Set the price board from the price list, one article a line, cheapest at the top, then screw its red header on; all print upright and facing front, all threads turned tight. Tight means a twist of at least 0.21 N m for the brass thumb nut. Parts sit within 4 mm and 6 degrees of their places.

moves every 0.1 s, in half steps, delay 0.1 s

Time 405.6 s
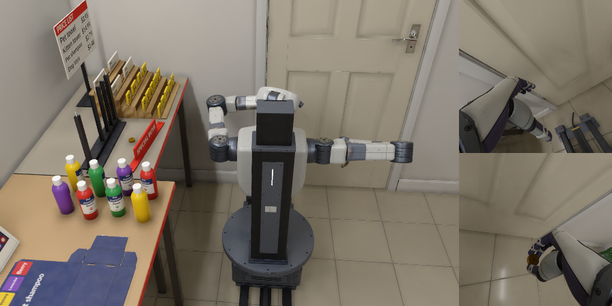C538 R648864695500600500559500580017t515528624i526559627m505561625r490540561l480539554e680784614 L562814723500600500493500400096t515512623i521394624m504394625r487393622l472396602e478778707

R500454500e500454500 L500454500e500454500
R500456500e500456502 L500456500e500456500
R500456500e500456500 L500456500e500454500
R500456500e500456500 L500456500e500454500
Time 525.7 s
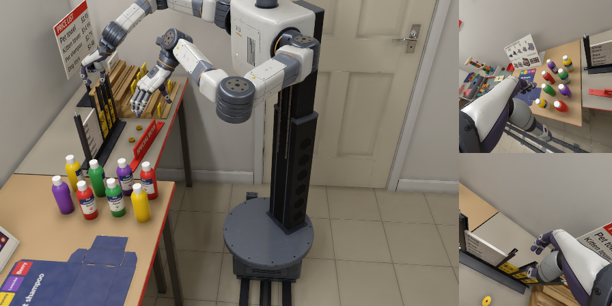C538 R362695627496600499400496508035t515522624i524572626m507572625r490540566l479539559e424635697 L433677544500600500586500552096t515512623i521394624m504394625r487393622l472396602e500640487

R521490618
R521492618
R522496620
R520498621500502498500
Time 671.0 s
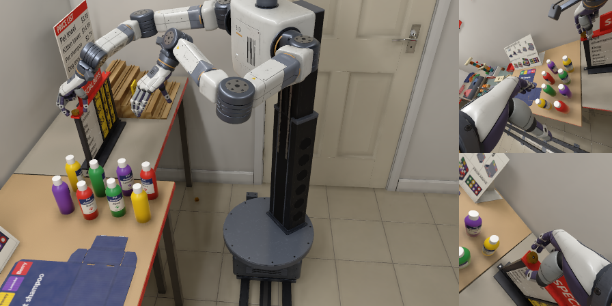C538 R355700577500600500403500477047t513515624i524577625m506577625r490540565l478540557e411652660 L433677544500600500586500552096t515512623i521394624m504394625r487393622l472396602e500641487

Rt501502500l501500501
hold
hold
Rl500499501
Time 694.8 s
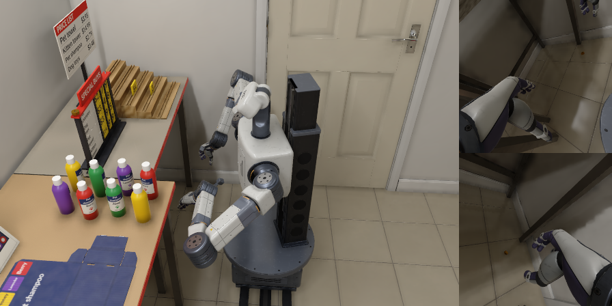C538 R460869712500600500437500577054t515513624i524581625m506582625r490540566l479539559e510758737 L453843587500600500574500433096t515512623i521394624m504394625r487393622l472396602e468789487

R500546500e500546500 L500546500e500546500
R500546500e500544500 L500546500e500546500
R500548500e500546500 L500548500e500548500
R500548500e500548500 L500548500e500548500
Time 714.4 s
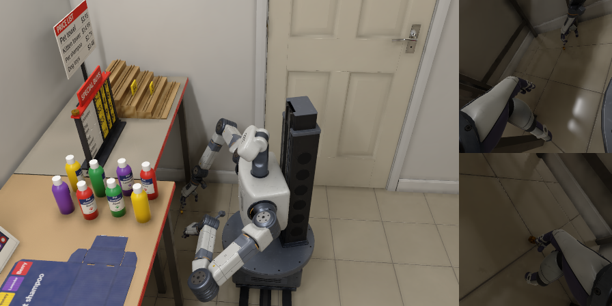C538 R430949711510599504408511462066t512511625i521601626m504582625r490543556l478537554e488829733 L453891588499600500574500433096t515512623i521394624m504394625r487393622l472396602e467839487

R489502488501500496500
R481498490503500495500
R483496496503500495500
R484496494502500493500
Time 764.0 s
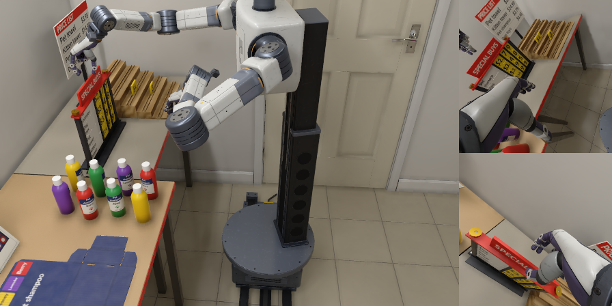C538 R359680613500600500400500498042t515518624i524575625m506576625r490541566l479539560e432658676 L453714588499600500574500433096t515512623i521394624m504394625r487393622l472396602e467662487

R493500423499458502500
R494500425499458502500
R494500425500458500500
R492500426500458500500
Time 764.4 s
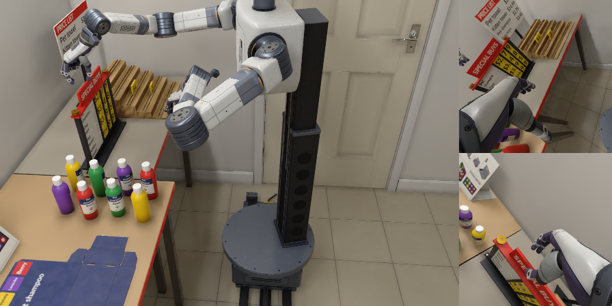C538 R357680598500600500405500469042t515518624i524575625m506576625r490541566l479539560e430657668 L453714588499600500574500433096t515512623i521394624m504394625r487393622l472396602e467662487

R491502424500458500500
R492508428498458500500
R494518434498462500500
R497540453500474502500
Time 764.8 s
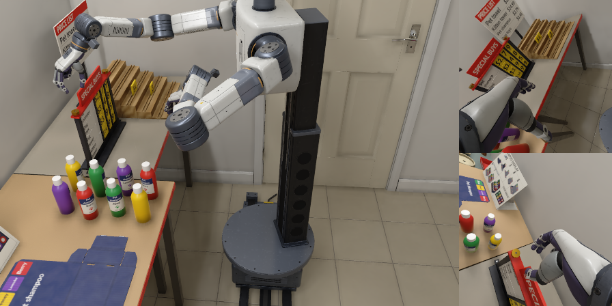C538 R356680583500600500418500443042t515518624i524575625m506576625r490541566l479539560e428655656 L453714588499600500574500433096t515512623i521394624m504394625r487393622l472396602e467662487

R497558472500484502500e503518481
R498566490
R498556500
R500534502
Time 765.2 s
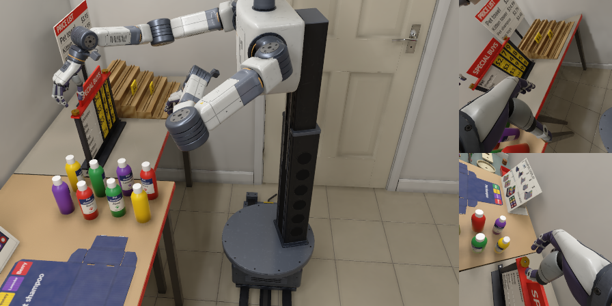C538 R355690576500600500426500432042t515518624i524575625m506576625r490541566l479539560e428658651 L453714587499600500574500433096t515512623i521394624m504394625r487393622l472396602e467662487

hold
hold
hold
R500512500t500504500i500498500m500499500
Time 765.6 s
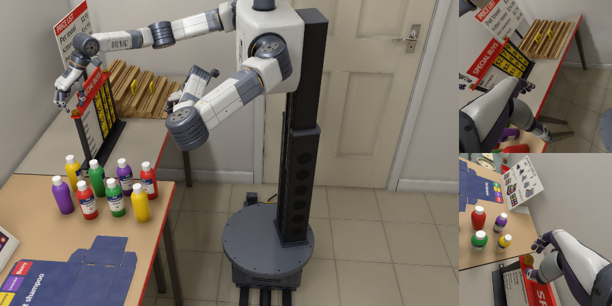C538 R355694577500600500426500432042t515518624i524575625m506576625r490541566l479539560e429661651 L453714588499600500574500433096t515512623i521394624m504394625r487393622l472396602e467662487

R500524500t501513498i499494499m500494499r500500498l500501498
R500532500t500506499i500497499m500497499r499500500l500500499
R500528500t501513497i499493499m500493498r500500498l500500498
R500518500t499495501i500501501m500500501r500500501l500500501
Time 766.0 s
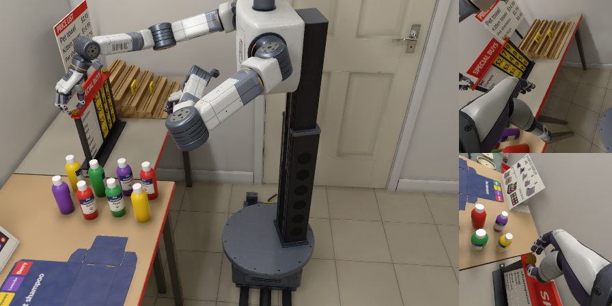C538 R355698577500600500426500433029t516527623i523571625m506572624r490540565l479539559e429662651 L453714588499600500574500433096t515512623i521394624m504394625r487393622l472396602e467662487

Rl500500501
Rt499491502
Rm500501500
Rt500495501
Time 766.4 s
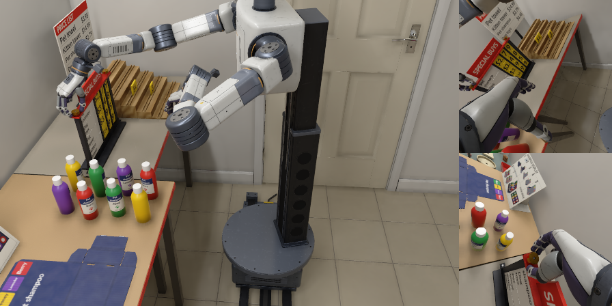C538 R355700577500600500426500432034t515523624i523572626m506571625r490540566l479539559e430663651 L453714588499600500574500433096t515512623i521394624m504394625r487393622l472396602e467662487

Rt500511500i500488500m500488500
R498502500t501511498i500494499m500495499r500500499l500500499
Rt503527492i499488496m500489496r500500497l500500498
Rt504536484i498483493m499484492l501500497
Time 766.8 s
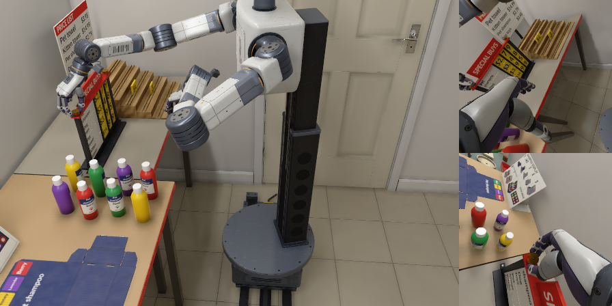C538 R355700577500600500426500432022t515529624i524566625m506566625r490540565l479539559e430663651 L453714588499600500574500433096t515512623i521394624m504394625r487393622l472396602e467662487

Rt505538482i497481493m499482492r500500497
Ri497481493m499482492r500500497l501501497
Ri497481493r500500497
Rt504536482r500500497l500500498
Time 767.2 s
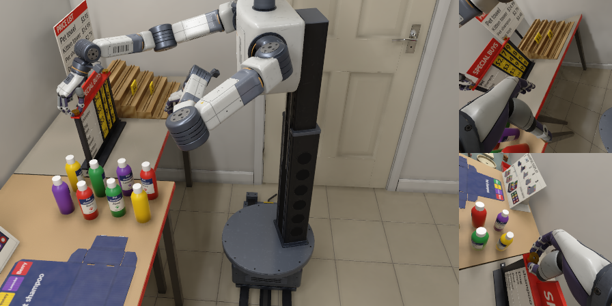C538 R355700577500600500426500432018t516531623i524564625m505564624r490540561l479540555e430663651 L453714588499600500574500433096t515512623i521394624m504394625r487393622l472396602e467662487

Rr500500497l500500498
Rt503535483m500485493l500500498
hold
Rt503534484i496482494m500486494r500501498l500501498
hold
Rt502533485
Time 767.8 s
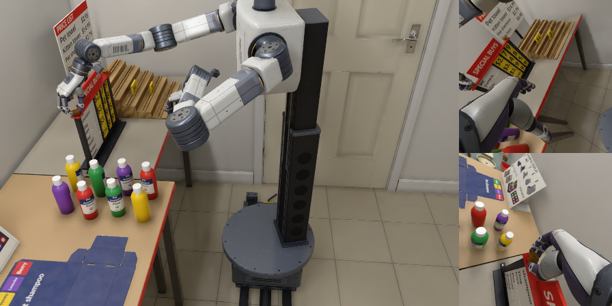C538 R355700577500600500426500433017t516532623i525564625m505563624r491541557l479541552e430663651 L453714588499600500574500433096t515512623i521394624m504394625r487393622l472396602e467662487

Rm501486494r499501499l500501499
Rt502532485
Rt502532486i497483494m501487494r499502499
R498500499500502500500t502531486
R498500500500516500500
R498500500500530500500
R499500502500538500500t501530487i497484494m500488495
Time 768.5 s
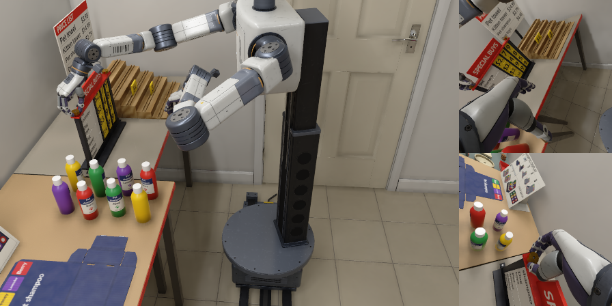C538 R355700577500600500424500435018t515531624i525564625m506564624r490543556l478542550e430664651 L453714588499600500574500433096t515512623i521394624m504394625r487393622l472396602e467662487

R497500505500538500500
R495500505500526500500
Rt506529488m499485494
hold
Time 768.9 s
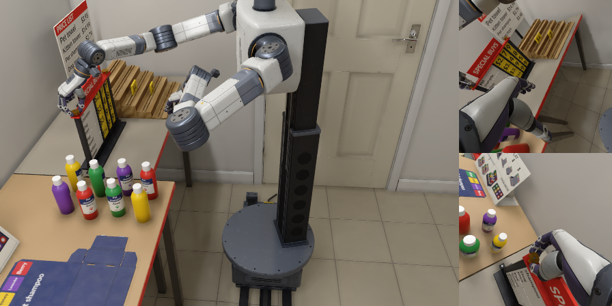C538 R355700576500600500411500454017t511532623i525563625m507565625r490543556l478542550e430664651 L453714587499600500574500433096t515512623i521394624m504394625r487393622l472396602e467662487

Rt509529488
hold
R496500507500510500500
R496500507500526500500
R496500507500530500500t509529488
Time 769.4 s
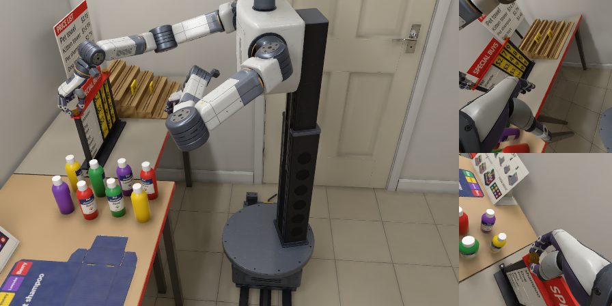C538 R355700577500600499410500456017t511532623i525563625m506564625r490543556l478542550e430664651 L453714587499600500574500433096t515512623i521394624m504394625r487393622l472396602e467662487

R496500509502520500500t510529488
R496500509
Rt513528488i495484494
R496500509500504500500
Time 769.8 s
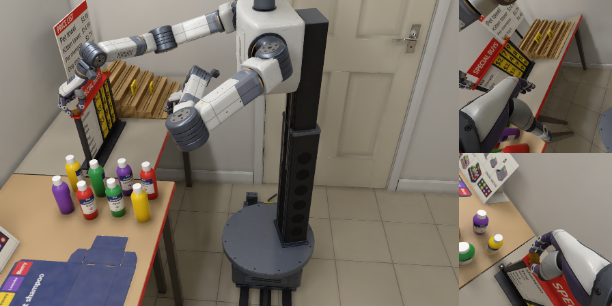C538 R355700576500600500405500467016t509533623i526563625m506565625r490543556l478542550e430664649 L453714587499600500574500433096t515512623i521394624m504394625r487393622l472396602e467662487

hold
hold
R500500506500518500500m500490495e497494497
R500500508502530500500
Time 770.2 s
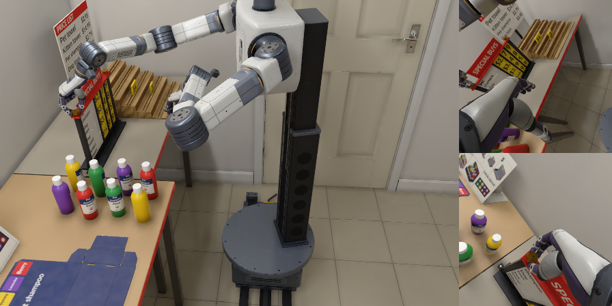C538 R355700577500600499405500469016t513532623i524565625m506562624r490543556l478542550e430664650 L453714588499600500574500433096t515512623i521394624m504394625r487393622l472396602e467662487

R500500508502526500500
Rt509529487i497480493m499495498
R499500504500504500500
R499500502
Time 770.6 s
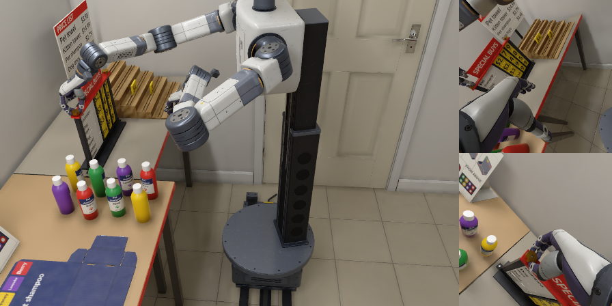C538 R355700578500600500402500482014t514533623i524566625m506557622r490543556l478542550e430664648 L453714587499600500574500433096t515512623i521394624m504394625r487393622l472396602e467662487

Ri496478492m500499500
Rt504515495i498489497
R498500500t500499500i500499500m500501500
R500500498t500498500i500502500m500502500
R499500496t500496500i500504500m500504500
R500500492t501489500i499509499m500512501r500499502l500499501
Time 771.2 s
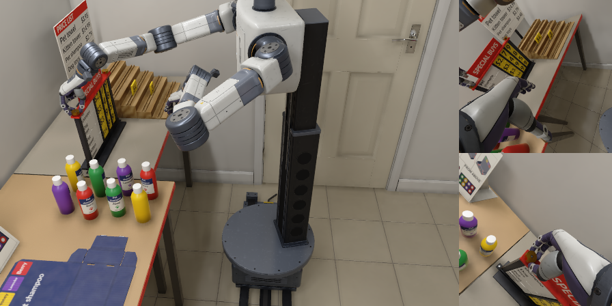C538 R355700578500600500401500483017t514531623i525568626m505557622r490543556l478542550e430664648 L453714588499600500574500433096t515512623i521394624m504394625r487393622l472396602e467662487

R502500491t501488501i499508500m501514503r501497503l501498505
R502500491t501492501i499502500r500498506l500499504
R500500494r500499504l501498504
Rm500502500l501499504
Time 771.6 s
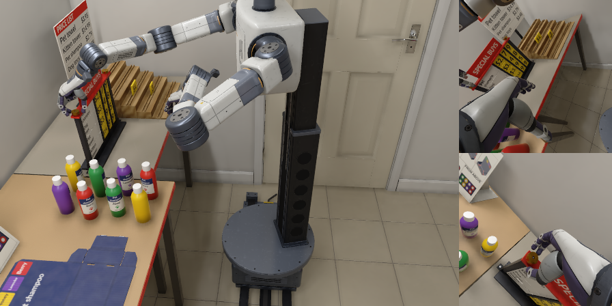C538 R355700577500600500401500483039t515520624i524576625m506571625r490540559l478540554e430663647 L453714587499600500574500433096t515512623i521394624m504394625r487393622l472396602e467662487

Rm500501500r500500502l501499504
Rr500500502
Rr500500502
Rr500500502l500500501
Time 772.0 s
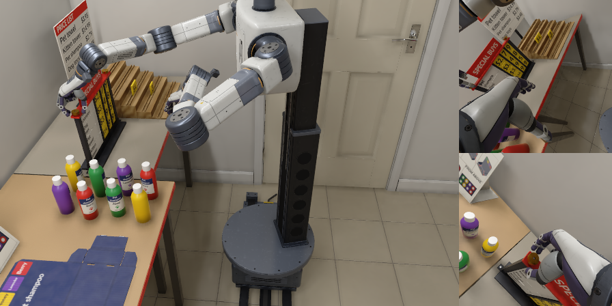C538 R355700576500600500401500483039t515519624i524574625m506573625r490540564l479539559e430663646 L453714588499600500574500433096t515512623i521394624m504394625r487393622l472396602e467662487

Rr500500502
Rr500500502
R500500500500494500500
R502500500500468500500
R500500500500440500500
R500500502500422500500
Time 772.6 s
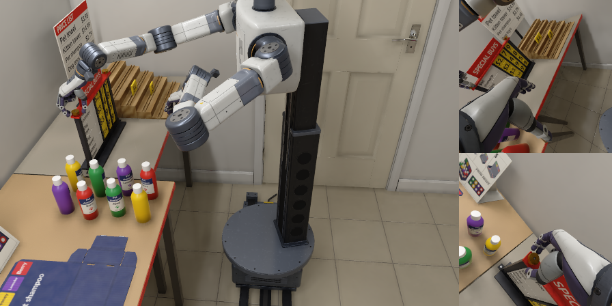C538 R355700576500600500405500470039t515519624i524574625m506573625r490540566l479539559e430664648 L453714587499600500574500433096t515512623i521394624m504394625r487393622l472396602e467662487

R499500502500424500500
R498500500498448500500
hold
hold
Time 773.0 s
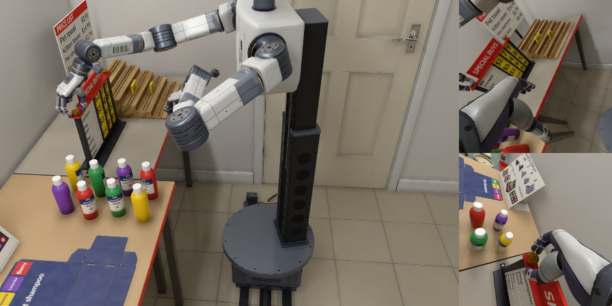C538 R355700577500600500426500433040t515519624i524574625m506573625r490540566l479539559e430664651 L453714588499600500574500433096t515512623i521394624m504394625r487393622l472396602e467662487

Rt499501500
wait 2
R500500500i500494500m500495500
Ri500488500m500489500
Ri500488500m500489500
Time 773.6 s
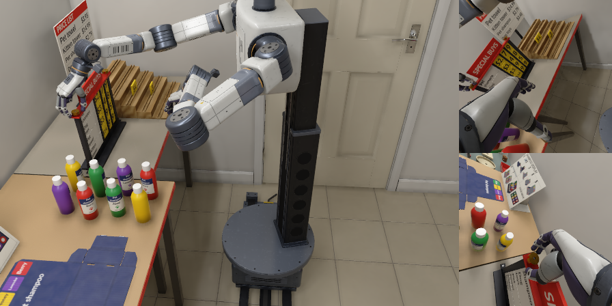C538 R355700576500600499426500433038t515519624i524573625m506572625r490540566l479539559e430664651 L453714588499600500574500433096t515512623i521394624m504394625r487393622l472396602e467662487

Rt500505500i500500499m500501500
Rt501521495i499497497m500495496r500500498l500501498
Rt503535488i498489495m499489493r500500497l501500497
Rt504539483i497482494m499482492r500500497l501501497
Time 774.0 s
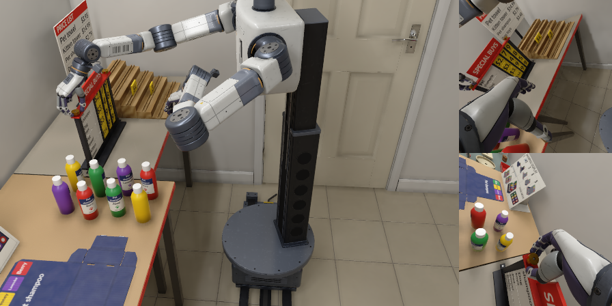C538 R355700576500600500426500433025t515526624i524565624m506566624r490540565l478539559e430664651 L453714587499600500574500433096t515512623i521394624m504394625r487393622l472396602e467662487

Rt503527490i498485496m499486495r500500497l501501497
Rt502521493i499488497m500488497r500500497
Rt502522492m500489496r500500497l500500498
Rr500500497l500500498
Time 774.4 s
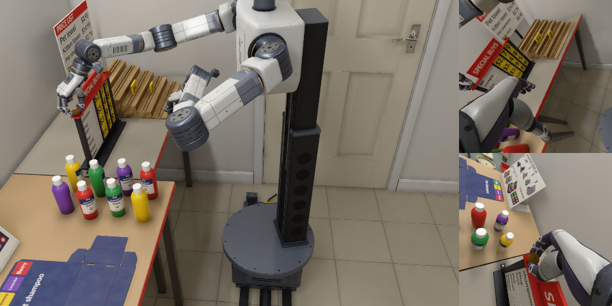C538 R355700576500600499426500433018t515530623i524563624m505564624r490540561l479540555e430664651 L453714588499600500574500433096t515512623i521394624m504394625r487393622l472396602e467662487

hold
Rr500501497l500501498
hold
hold
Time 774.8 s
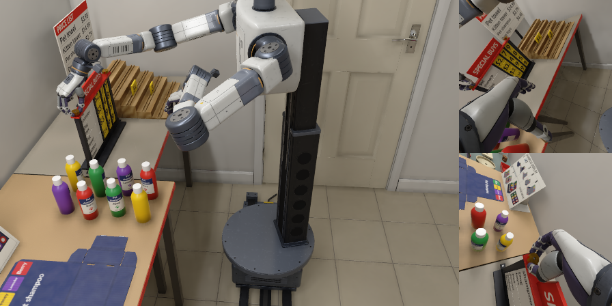C538 R355700576500600499426500433018t515530623i524563624m505564624r490541558l479541552e430664651 L453714588499600500574500433096t515512623i521394624m504394625r487393622l472396602e467662487

Rr500501499l500501499
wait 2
R500502500500514500500r499501499
R498502500500528500500
R499502502500524500500
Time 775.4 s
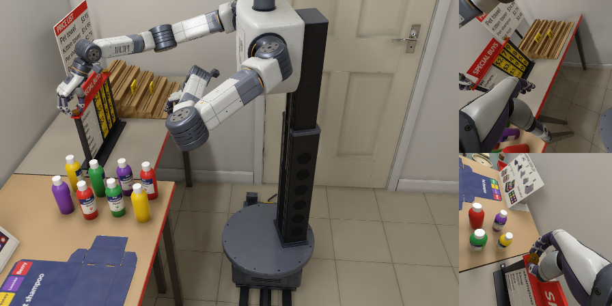C538 R355700576500600499422499437018t515530623i524563624m505564624r490542556l478542551e430664651 L453714588499600500574500433096t515512623i521394624m504394625r487393622l472396602e467662487

R499502502502512500500
Rt504526489i497487495m500487494r500501500
Rt505530487i496485494m500486493
Rt506533484i496483493m500484492
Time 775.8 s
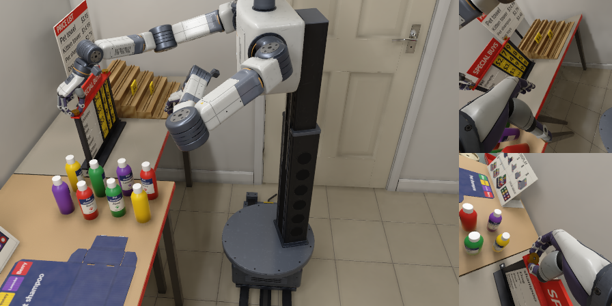C538 R355700576500600500417500444017t513531623i524563624m505564624r490543556l478542551e430664651 L453714587499600500574500433096t515512623i521394624m504394625r487393622l472396602e467662487

Rt516532485m500484493
hold
Rt515531485i497482493
Rt510531485m500485493
R499502504t503518491i498485494m501487494
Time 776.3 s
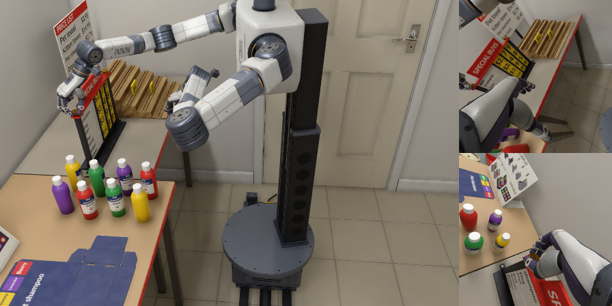C538 R355700576500600500417500444000t532547617i523560624m505561623r490543556l478542551e430664651 L452714587500600500574500433096t515512623i521394624m504394625r487393622l472396602e467662487

Rt506508494i498487494
Rm500493496
Rt501506496i498489495
Rm500492496
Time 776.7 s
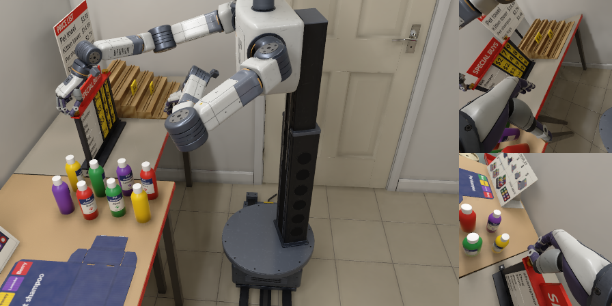C538 R354700575500600500417500444000t537561608i523558623m506559622r490543556l478542551e430664650 L452714587500600500574500433096t515512623i521394624m504394625r487393622l472396602e467662487

R506498509500500500500t498501500
Ri498489496m500493497
hold
Rm500493497
Rt501500501i498492497m500494498
R503498505t500501500i499497499m500498499
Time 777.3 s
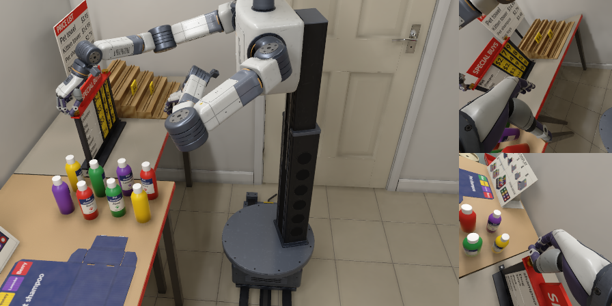C538 R354700575500600500417499444000t535561608i523558623m506559623r490543556l478542551e430664650 L452714587500600500574500433096t515512623i521394624m504394625r487393622l472396602e467662487

R501494504t500499500i500501500m500501500
R500486502t500497500i500503500m500503500
R500478502t500495501i500504500m500504500e494482501
R505478503500496500500t492476511i500512501m500512501r500498503l501498502
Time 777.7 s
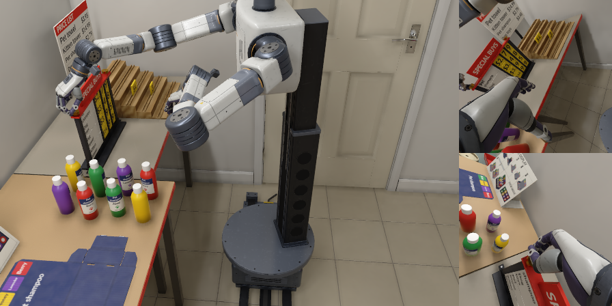C538 R354699576500600500417500444000t536559609i523562624m506562623r490543556l478542551e430663650 L453714588499600500574500433096t515512623i521394624m504394625r487393622l472396602e467662487

R507484504500492500500t489471513i501514501r500499503l500499503
R507492504t486474511i501508501m501507501r500498506l501498505
R502496501t488482506m501502501r500500504l500499504
Rt491489503r500500502
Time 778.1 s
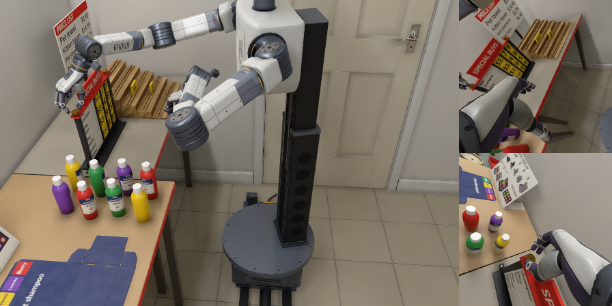C538 R355696577500600500419500441028t523530622i524574625m506573624r490541561l478540555e429661652 L453714588499600500574500433096t515512623i521394624m504394625r487393622l472396602e467662487

Rt494493501r500500502l500500502
Rr500500502
Rr500500502l501500502
Rt499499500r500500502
hold
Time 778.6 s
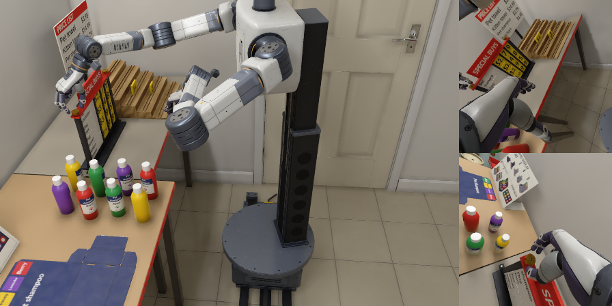C538 R355696576500600500419500441037t515521624i524573625m507573625r490541564l479539559e429661652 L453714588499600500574500433096t515512623i521394624m504394625r487393622l472396602e467662487

Rr500499501l500500501
Rr500499501
hold
R500504500t500502500m500499500
R500514500t501508499i499496500m500496499r500500498l501500498
R498522500t500503500i499499500m500499500r500500499l501500500
R498524500t500508498i499495499m500496499r500500498l500500498
